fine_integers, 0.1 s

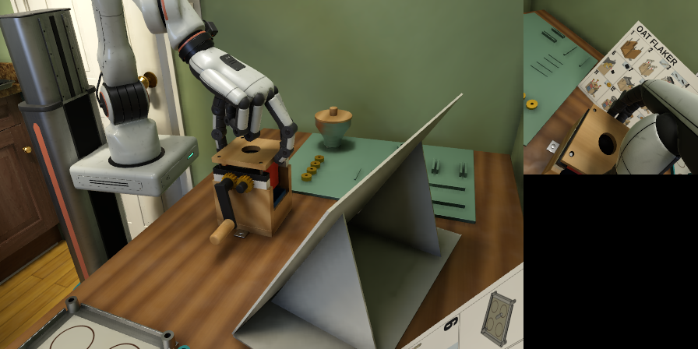R 539 -306 158, 0 0 -100, 99 -15 0, 105, tips 21 2 177, 34 128 178, 9 129 178, -14 61 80, -31 59 72. Base. Camera 763 -973 463, -26 85 -46, 96 27 -6
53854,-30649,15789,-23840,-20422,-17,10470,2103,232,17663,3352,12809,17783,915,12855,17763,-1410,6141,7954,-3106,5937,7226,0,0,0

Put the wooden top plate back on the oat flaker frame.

53926,-30651,15458,-23838,-20417,-28,9005,2208,2121,17702,3264,11763,17811,912,12154,17747,-1454,6112,7960,-3020,5902,7311,-9,16,-3
